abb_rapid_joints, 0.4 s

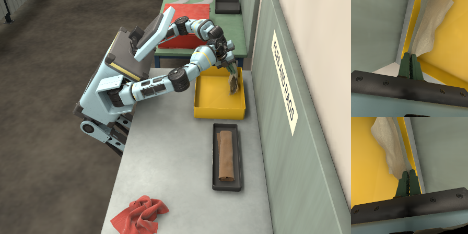R joints 140 0 -86 59 76 -82 -30, 688 34 156, 54 6 -84, 84 -3 54, 4. L joints 141 29 -90 80 81 -79 -35, 688 154 152, 53 -6 -85, -85 -5 -53, 4. Torso joints 296. Base. Camera 553 -1673 1276, -9 75 -65, 99 10 -3
T_ROB_R: MoveAbsJ [140.3,0.3,-86.5,58.7,76.0,-81.7,-29.9], vmax, fine, tool0;
T_ROB_R: g_MoveTo 3.9;
T_ROB_L: MoveAbsJ [141.4,29.1,-89.6,80.5,80.5,-78.8,-35.4], vmax, fine, tool0;
T_ROB_L: g_MoveTo 3.7;
Set_torso [296.3];
Set_base [0.0,0.0,0.0];

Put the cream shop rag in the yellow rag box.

T_ROB_R: MoveAbsJ [139.0,2.2,-85.4,63.7,78.0,-84.6,-27.6], vmax, fine, tool0;
T_ROB_R: g_MoveTo 2.0;
T_ROB_L: MoveAbsJ [140.8,30.6,-89.2,84.3,82.9,-81.7,-33.5], vmax, fine, tool0;
T_ROB_L: g_MoveTo 2.2;
Set_base [0.1,0.2,0.0];
